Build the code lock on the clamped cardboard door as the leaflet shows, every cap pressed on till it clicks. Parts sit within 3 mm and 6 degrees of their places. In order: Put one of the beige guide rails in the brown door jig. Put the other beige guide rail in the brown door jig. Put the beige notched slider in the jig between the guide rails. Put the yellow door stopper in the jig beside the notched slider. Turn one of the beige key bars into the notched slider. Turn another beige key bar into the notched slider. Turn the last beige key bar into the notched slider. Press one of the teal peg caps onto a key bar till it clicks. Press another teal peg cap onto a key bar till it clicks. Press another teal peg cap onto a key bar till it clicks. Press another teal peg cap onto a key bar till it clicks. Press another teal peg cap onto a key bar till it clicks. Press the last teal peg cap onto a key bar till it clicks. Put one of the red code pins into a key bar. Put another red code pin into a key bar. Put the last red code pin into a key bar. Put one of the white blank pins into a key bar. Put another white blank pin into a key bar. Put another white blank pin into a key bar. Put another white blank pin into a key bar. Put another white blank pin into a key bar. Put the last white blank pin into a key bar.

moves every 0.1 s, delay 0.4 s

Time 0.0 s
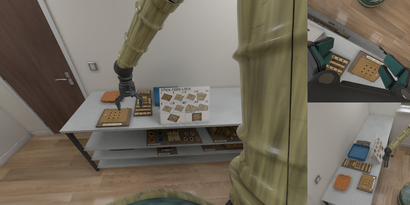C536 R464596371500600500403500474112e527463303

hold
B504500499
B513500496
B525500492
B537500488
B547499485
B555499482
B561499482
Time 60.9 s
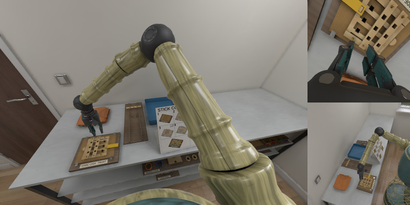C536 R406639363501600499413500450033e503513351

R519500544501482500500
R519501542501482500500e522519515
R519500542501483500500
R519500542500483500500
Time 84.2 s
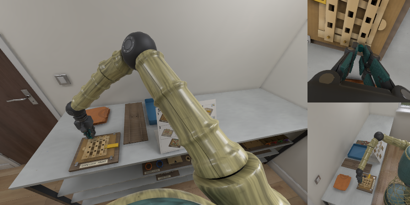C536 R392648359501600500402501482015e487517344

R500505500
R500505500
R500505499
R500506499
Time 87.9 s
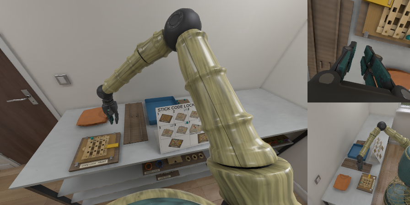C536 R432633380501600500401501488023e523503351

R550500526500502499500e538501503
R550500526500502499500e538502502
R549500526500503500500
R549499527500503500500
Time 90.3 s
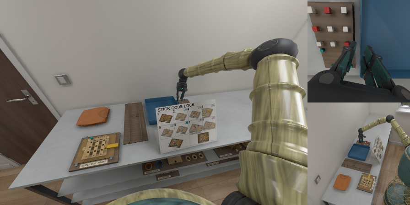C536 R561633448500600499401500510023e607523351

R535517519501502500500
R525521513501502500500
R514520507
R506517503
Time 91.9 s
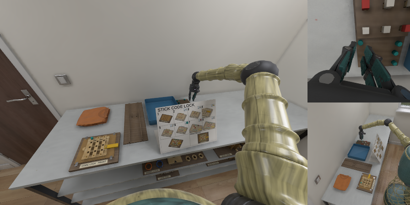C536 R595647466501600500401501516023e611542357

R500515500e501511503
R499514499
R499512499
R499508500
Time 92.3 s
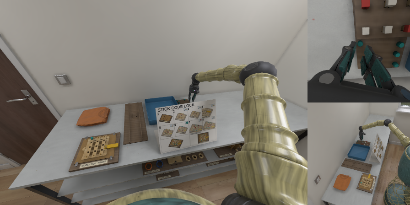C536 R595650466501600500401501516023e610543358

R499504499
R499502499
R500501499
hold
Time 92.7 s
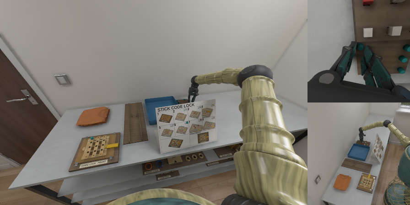C536 R595657466501600499401501516023e610547359

R499499500500500500478
R499499500
hold
hold
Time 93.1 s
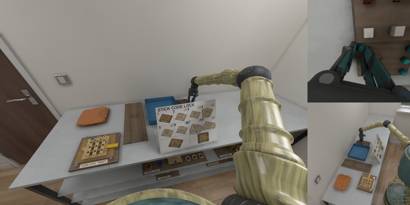C536 R595658466501600500401501516023e610548359

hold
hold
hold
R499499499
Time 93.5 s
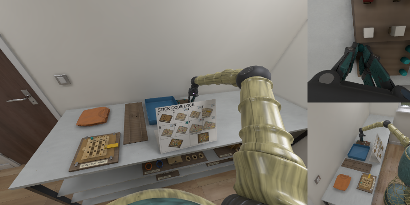C536 R595658466501600500401501516015e610548360

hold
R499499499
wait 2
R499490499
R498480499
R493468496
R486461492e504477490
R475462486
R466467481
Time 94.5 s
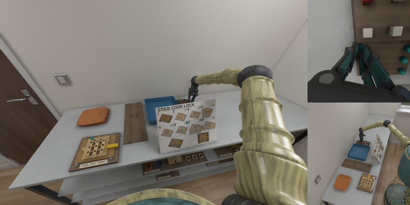C536 R595656466501600500401501516015e610547359

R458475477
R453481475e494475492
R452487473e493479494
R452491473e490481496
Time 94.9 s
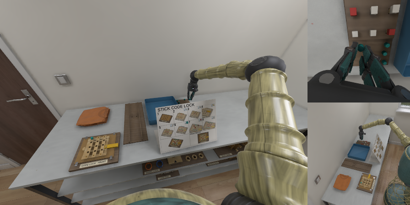C536 R587641462501600500401501516016e611537355

R452495473e487482498
R451497473e484483499
R451497473e483484500
R450499473e481486501
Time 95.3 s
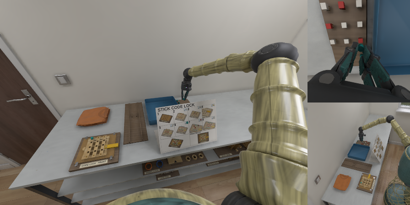C536 R568634451501600500401501516015e609525351

R451499474e479486502
R451500473e477487502
R451499473e476487502
R451500473e474488502
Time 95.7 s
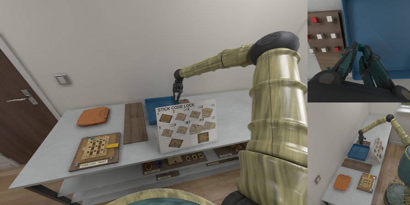C536 R547633440501600500401501516015e602517350

R452499473e473488502
R452500473e472489502
R451499474e470489502
R451499473e468490502
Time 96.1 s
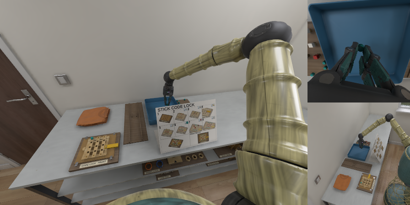C536 R526632428501600500401501516015e592511351

R451500473e467491501
R452500473e467492501
R452500473e466493500
R452499474e465493499
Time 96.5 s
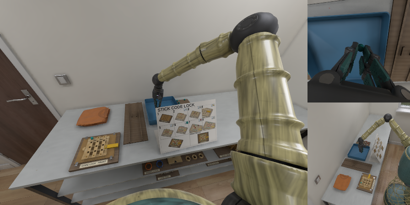C536 R505632417501600500401501516015e579505352

R451499473e464494499
R452500473e463495498
R452500473e463496497
R452500473e463497497
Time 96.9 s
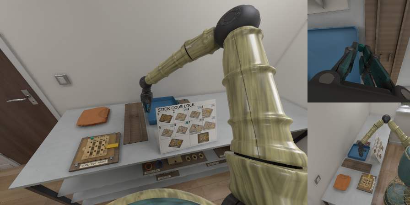C536 R484632405501600500401501516015e564501352

R451500473e462498496
R452500473e462500495
R452500473e463500494
R452499473e462501493
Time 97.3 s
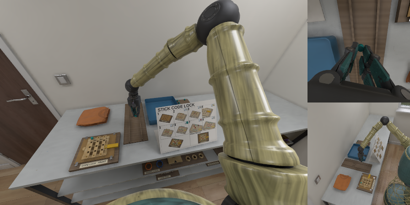C536 R463632394501600500401501516015e547499351

R452500474e462502492
R452500473e462503491
R452501473e462504490
R452503473e462507490
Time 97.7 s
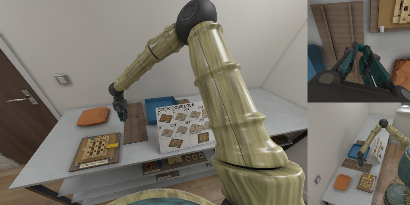C536 R442633382502600500401502516015e530499349

R454508475
R459513477
R469519482
R479522488
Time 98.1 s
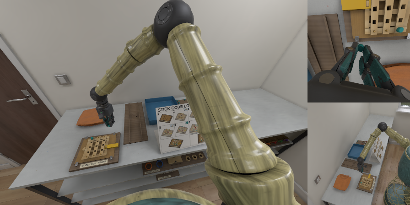C536 R421633371502600500401502516015e512500345

R489521494e487514504
R497517499e494512506
R500512500e497507503
R500508499e498504501
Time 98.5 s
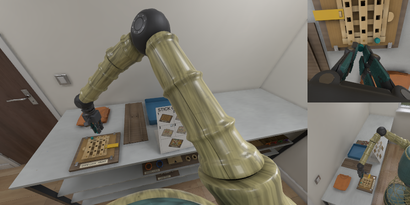C536 R405639362502600500401502516015e496505341

Re499501500
hold
hold
hold
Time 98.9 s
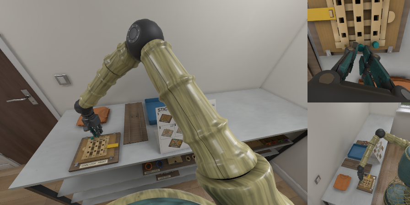C536 R403646361501600500401501516015e492510342

hold
R501500501
hold
hold
hold
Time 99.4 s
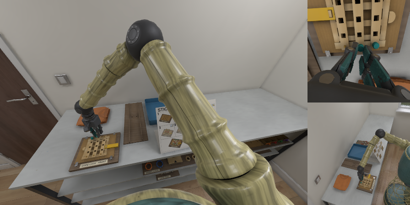C536 R403647361501600500401501516015e491510342

R500501500
R501502500
R501503500
R500503500
R500503500
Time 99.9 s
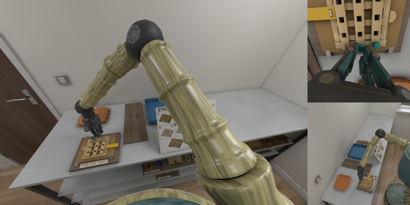C536 R404647362501600500401501516015e492510342

R500503500
R500503500500500501500
R500503500
R500504500
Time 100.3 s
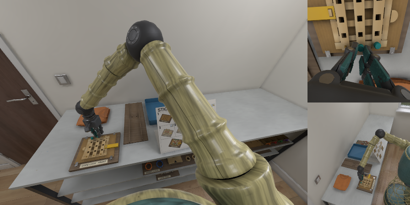C536 R404648362501600500401501516015e491511343

R500506500
R500506500
R500506500
R500506500
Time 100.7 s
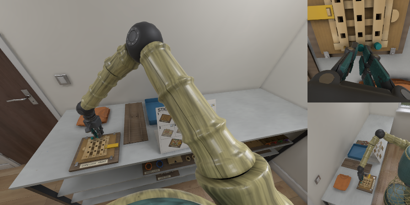C536 R404649362500600500401500516015e491511343

R500507500
hold
hold
hold
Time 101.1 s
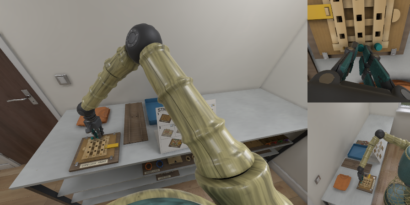C536 R404650362500600500401500516015e491512344

R501504500
R501501500
R501499500
R500497500
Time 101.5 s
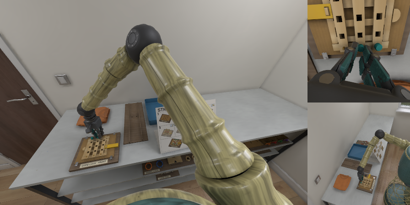C536 R403651362500600500401500516015e491513344

hold
hold
R500497500500500500510
R501497500500500500507
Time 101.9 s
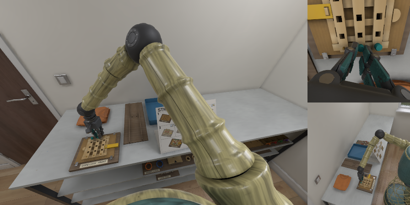C536 R404651362500600500401500516015e491512343

hold
R500500499
hold
hold
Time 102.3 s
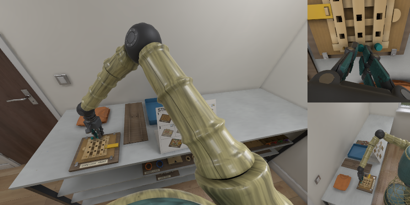C536 R404650362500600500401500516017e490512343

hold
R500491500
R501482501
R508474505e517486500
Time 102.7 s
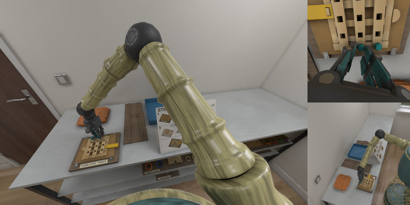C536 R404650362500600500401500516022e491511343

R516471510e525485503
R528474519e533484506
R538480524e538486509
R544487528e540490511
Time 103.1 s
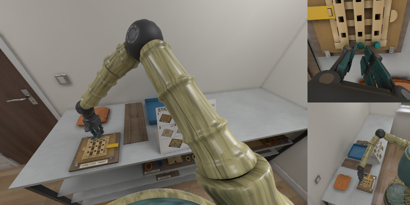C536 R404646362500600500401500516022e492509342

R546492530e540494511
R546496531e539497511
R547499530e538499511
R546500530e537500510
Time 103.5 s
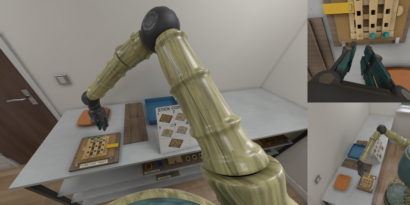C536 R415635369500600500401500516022e506503344

R546500530e537501509
R547500530e537502508
R547500531e536503507
R546499531e536504507
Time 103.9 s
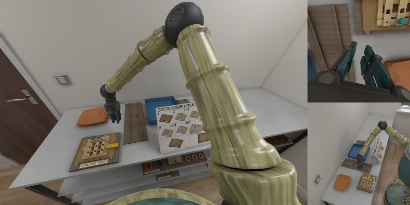C536 R435633382500600500401500516022e523500349

R546499531e536505506
R546500530e535506505
R547501530e534507504
R546500530e534508503
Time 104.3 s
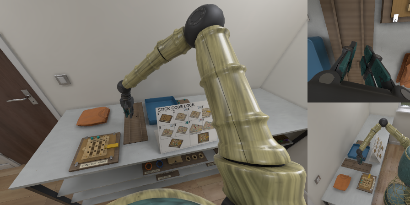C536 R456633395500600500401500516022e540501353

R546499530e533508503
R546499530e532509502
R546500530e530510502
R546501530e529511502
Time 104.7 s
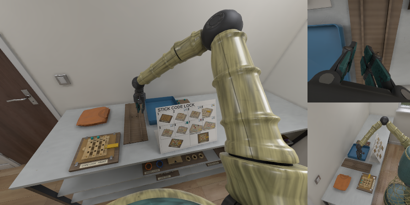C536 R476633408500600500401500516022e556504355

R546499530e527511501
R546499531e526512501
R546499530e525513501
R546500530e524513501
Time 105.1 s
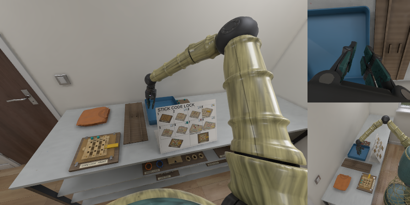C536 R496633422500600500401500516022e571508356

R546500530e522515501
R547500530e520515501
R546500530e518515502
R546499530e516516503
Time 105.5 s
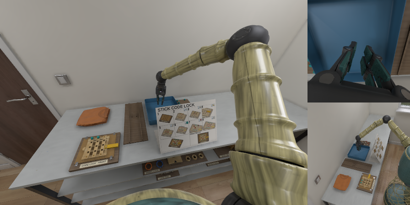C536 R516633435500600499401500516022e583514356

R546500530e514517503
R546500530e512518504
R546500530e509518505
R545501529e508520506
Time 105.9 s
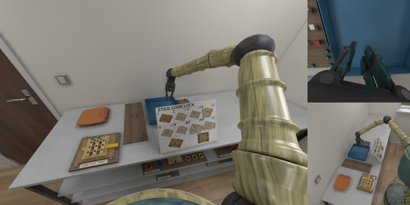C536 R536633448500600499401500516022e592520357

R545503529e505522507
R543507529e502525509
R540512526e499527512
R531518520e497525511
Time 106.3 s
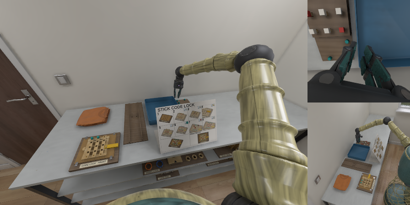C536 R557633461500600499401500516022e598528358

R522521515501500499500e496524510
R512520509e497519507
R505517504
R501512501
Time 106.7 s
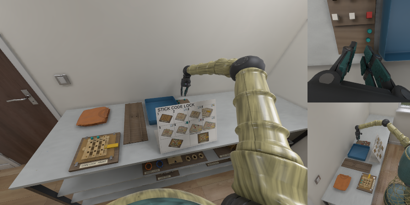C536 R576636473500600499401500516022e599540362

R500507499
R499502499
hold
hold
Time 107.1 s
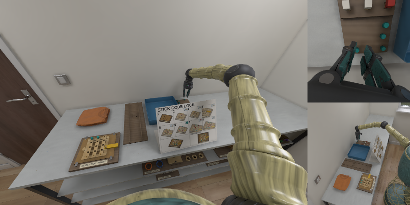C536 R583645478500600499401500516022e598548365

hold
hold
R498499499
hold
hold
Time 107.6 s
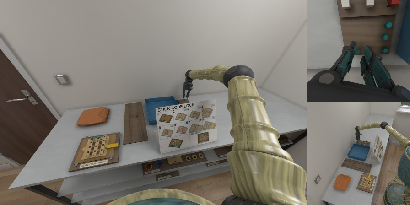C536 R583647478501600500401501516022e598549366

hold
R500503500
R500507500
R500512499
R500514499
R500515499
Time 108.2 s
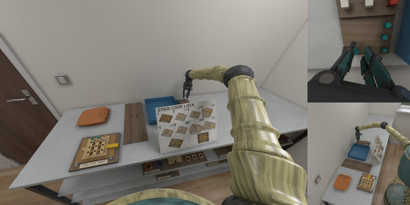C536 R583647478501600500401501516022e597549366

R499513500
R499511500
R499508499
R500505499
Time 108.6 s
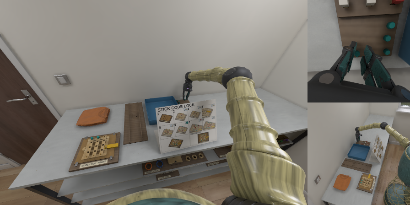C536 R583652478501600499401501516022e597551366

R500503500
hold
hold
R499498499500500500478
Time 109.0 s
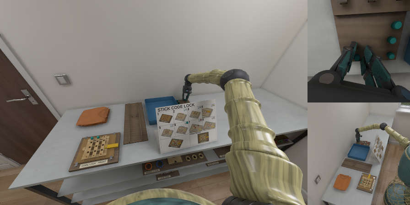C536 R583657477501600499401501516022e596554367

hold
hold
hold
hold
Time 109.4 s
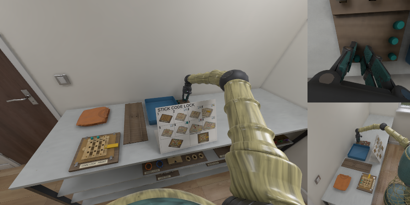C536 R583658478501600500401501516022e596555367

hold
R499491500
R498480499
R493468495e506481493
R486461489e508473490
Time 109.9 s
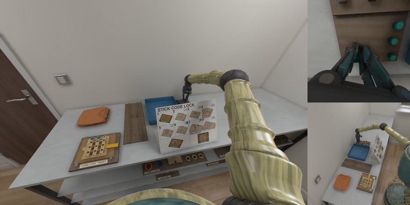C536 R583658477501600499401501516015e596554367

R476462482e506467488
R467467476e504465487
R460476471e501467488
R457482469e499470489
